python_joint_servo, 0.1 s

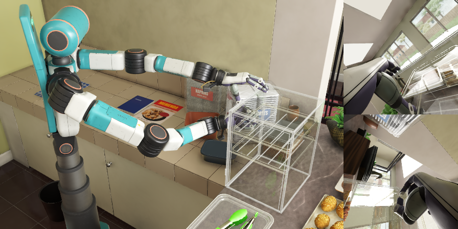R joints 59 26 -70 60 -56 -63 49, 768 -292 185, 53 -85 0, 73 46 50, 0, tips 17 36 104, 20 58 103, 7 33 78, -8 29 71, -16 30 61. L joints 91 -18 -85 37 30 -22 55, 719 -310 320, 53 -40 -75, -60 44 -67, 93, tips 15 10 122, 21 -102 120, 4 -105 122, -12 -103 120, -28 -102 98. Torso joints 381. Camera 30 -1411 983, 27 82 -50, 94 -33 -3
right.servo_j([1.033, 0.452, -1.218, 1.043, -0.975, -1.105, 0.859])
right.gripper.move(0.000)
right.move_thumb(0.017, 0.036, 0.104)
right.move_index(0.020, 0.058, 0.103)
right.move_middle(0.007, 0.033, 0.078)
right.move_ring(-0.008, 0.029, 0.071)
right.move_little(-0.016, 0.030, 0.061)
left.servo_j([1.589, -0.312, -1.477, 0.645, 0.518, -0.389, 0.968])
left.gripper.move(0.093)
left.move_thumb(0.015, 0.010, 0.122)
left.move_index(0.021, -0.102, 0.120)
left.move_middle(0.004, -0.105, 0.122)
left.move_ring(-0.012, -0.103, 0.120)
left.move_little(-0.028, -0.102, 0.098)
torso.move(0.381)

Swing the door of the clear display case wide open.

right.servo_j([1.027, 0.469, -1.219, 1.075, -0.970, -1.089, 0.858])
right.move_thumb(0.020, 0.054, 0.093)
right.move_index(0.023, 0.040, 0.091)
right.move_middle(0.007, 0.032, 0.074)
right.move_ring(-0.008, 0.028, 0.067)
right.move_little(-0.015, 0.030, 0.060)
left.servo_j([1.588, -0.391, -1.541, 0.490, 0.796, -0.369, 0.748])
left.gripper.move(0.082)
left.move_index(0.021, -0.080, 0.124)
left.move_middle(0.006, -0.073, 0.124)
left.move_ring(-0.011, -0.083, 0.124)
torso.move(0.380)
